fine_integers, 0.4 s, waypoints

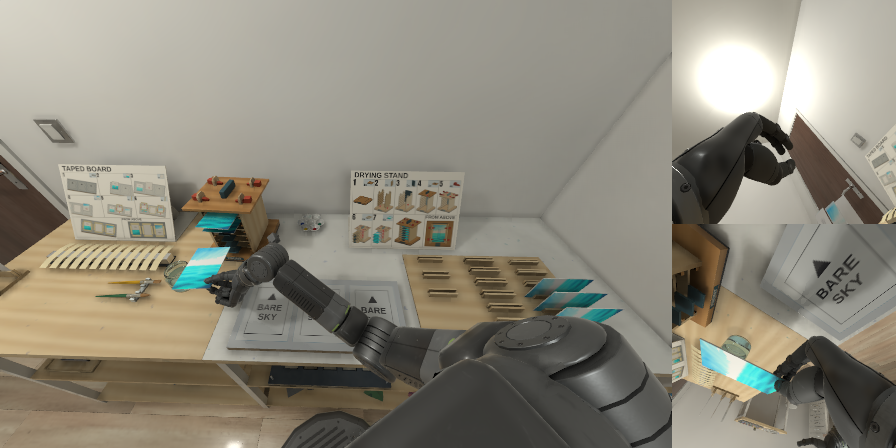R 526 93 152, 56 83 -8, -11 -2 -99, 0, tips 15 39 124, 24 50 126, 5 52 124, -10 43 56, -22 42 51. L 437 535 203, 98 18 0, -3 15 -99, 13, tips 15 -33 124, 24 -61 126, 6 -61 125, -10 -40 66, -22 -39 60. Base. Head -29 42. Camera 64 -36 672, 65 -36 -67, -48 -88 0
52591,9252,15172,-15716,5501,-3923,0,1450,3887,12433,2371,5040,12577,543,5204,12409,-1041,4332,5566,-2193,4158,5091,43690,53480,20330,-11884,11515,-9557,1314,1513,-3267,12435,2359,-6066,12555,627,-6096,12513,-974,-4011,6601,-2159,-3906,5973,0,0,0,-4996,7294

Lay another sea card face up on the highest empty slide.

55218,8766,15163,-15438,5856,-3918,0,1577,5190,11999,2187,4250,12264,579,4762,12213,-1064,4366,5540,-2137,4166,5172,43705,53408,20348,-11871,11528,-9550,1279,1612,-3131,12468,2338,-6137,12558,626,-6076,12539,-979,-4010,6579,-2145,-3915,5972,-25,-40,1,-4957,7298
